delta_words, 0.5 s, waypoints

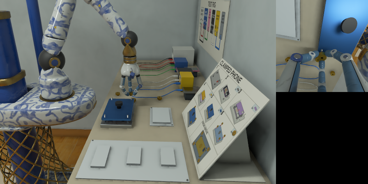R -38 424 1020, 1 100 1, -92 0 38, 21, tips 0 -18 146, 16 9 145, -17 9 146. Base. Camera 505, 0 38 92, 100 1 0

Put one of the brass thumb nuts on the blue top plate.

R right 2 down 4 near 2 tipaway 6 tipleft 3 close 15t500504498i496498498m507496497 B500500500
